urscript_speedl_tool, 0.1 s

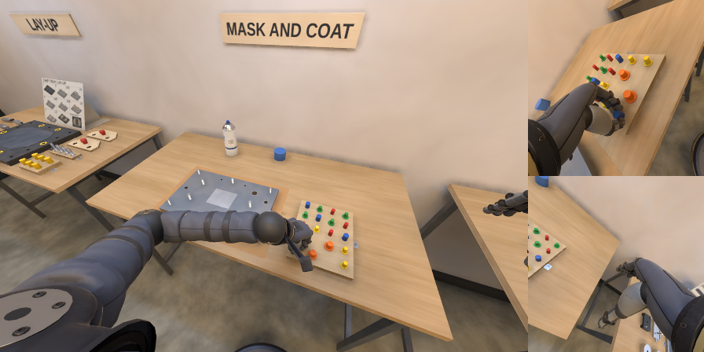R 478 316 193, 0 100 0, 31 0 95, 96, tips 15 -12 123, 21 106 124, 4 106 125, -13 107 122, -28 104 102. L 106 555 284, 0 100 0, -80 0 -60, 14, tips 15 -33 125, 24 -61 126, 6 -61 126, -10 -40 66, -22 -39 59. Base. Head 18 41. Camera 594, 0 66 75, 100 0 0

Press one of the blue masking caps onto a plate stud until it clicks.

speedl(in_tool([0.000, 0.000, 0.000, 0.00, 0.00, 0.00]), a=5) # right
rq_move(0) # right
set_thumb([0.000, 0.000, 0.000]) # right
set_index([0.000, 0.000, 0.000]) # right
set_middle([0.000, 0.000, 0.000]) # right
set_ring([0.000, 0.000, 0.000]) # right
set_little([0.000, 0.000, 0.000]) # right
speedl(in_tool([-0.001, -0.001, -0.050, 0.00, 0.00, 0.00]), a=5) # left
rq_move(235) # left
set_thumb([0.000, 0.030, 0.001]) # left
set_index([0.001, 0.026, 0.000]) # left
set_middle([0.000, -0.040, -0.007]) # left
set_ring([0.000, 0.000, 0.000]) # left
set_little([0.000, 0.000, 0.000]) # left
set_base([0.000, 0.000, 0.00])
set_head([0.00, 0.00])
